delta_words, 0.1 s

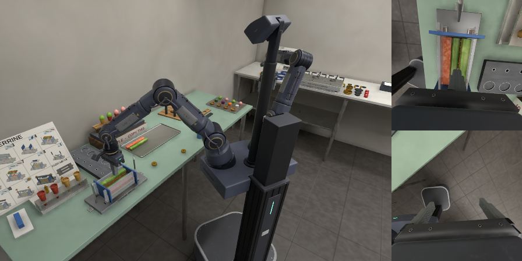R 501 573 1570, 0 100 0, 90 0 44, 110. L -368 779 910, 0 100 1, -82 0 57, 0. Base. Camera 888, 2 50 86, 100 -3 0

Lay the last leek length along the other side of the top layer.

R right 1 tipaway 0 L right 5 up 16 away 38 tipaway 0 open 1 B500500500
